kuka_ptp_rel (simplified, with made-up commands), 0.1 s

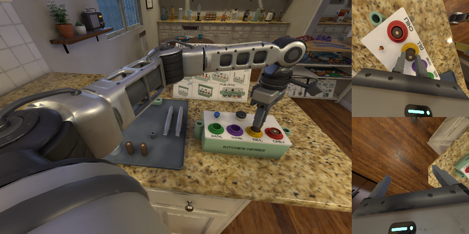R joints 152 57 -125 97 -57 106 -145, 380 -320 339, 0 0 -100, 0 100 0, 110. L joints 91 25 -84 73 93 -93 133, 532 114 138, -2 -10 -99, -100 9 1, 25. Torso joints 470. Base. Head 46 40. Camera 99 61 438, 53 55 -64, 72 -69 0

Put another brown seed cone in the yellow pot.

R: PTP_REL {A1 -0.04, A2 -0.02, A3 -0.01, A4 -0.05, A5 -0.01, A6 -0.02, A7 -0.03}
L: PTP_REL {A1 -0.79, A2 0.15, A3 -0.20, A4 0.10, A5 -0.50, A6 0.70, A7 -0.15}
L: GRIP(14.3)
